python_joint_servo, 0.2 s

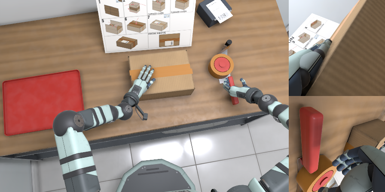R joints 124 58 3 99 -20 -7 -171, 534 -378 90, 83 -18 -53, -2 93 -36, 44, tips 13 11 104, 18 68 105, 3 68 105, -10 69 102. L joints 98 15 29 95 -20 39 -62, 568 18 56, 37 -22 -90, -77 48 -43, 25, tips 45 -88 63, 23 -121 80, 4 -130 85, -15 -123 81. Torso joints 781. Base. Camera 213 64 1222, 25 -3 -97, -11 -99 1
right.servo_j([2.158, 1.020, 0.048, 1.722, -0.343, -0.115, -2.987])
right.gripper.move(0.044)
right.move_thumb(0.013, 0.011, 0.104)
right.move_index(0.018, 0.068, 0.105)
right.move_middle(0.003, 0.068, 0.105)
right.move_ring(-0.010, 0.069, 0.102)
left.servo_j([1.706, 0.253, 0.511, 1.666, -0.350, 0.674, -1.075])
left.gripper.move(0.025)
left.move_thumb(0.045, -0.088, 0.063)
left.move_index(0.023, -0.121, 0.080)
left.move_middle(0.004, -0.130, 0.085)
left.move_ring(-0.015, -0.123, 0.081)
torso.move(0.781)
base.move(0.000, 0.000, 0.000)

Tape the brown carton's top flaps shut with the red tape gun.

right.servo_j([1.963, 0.946, 0.068, 1.581, -0.501, -0.158, -2.954])
right.gripper.move(0.042)
right.move_thumb(0.013, 0.012, 0.104)
right.move_index(0.018, 0.066, 0.105)
right.move_middle(0.003, 0.067, 0.105)
right.move_ring(-0.010, 0.068, 0.102)
left.servo_j([1.697, 0.244, 0.517, 1.648, -0.300, 0.651, -1.049])
left.gripper.move(0.024)
left.move_thumb(0.047, -0.086, 0.064)
left.move_index(0.023, -0.117, 0.085)
left.move_middle(0.003, -0.127, 0.086)
left.move_ring(-0.014, -0.121, 0.082)
